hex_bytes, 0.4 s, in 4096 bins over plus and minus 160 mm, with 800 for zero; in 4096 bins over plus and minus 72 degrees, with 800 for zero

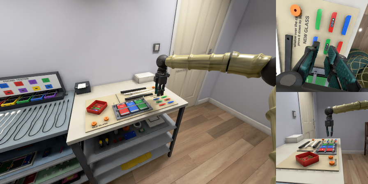R 161 386 667, -1 100 0, 31 0 -95, 24. Camera 475, 0 50 87, 100 0 0

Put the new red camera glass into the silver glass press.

B5186B8C67FD7FC773CA2
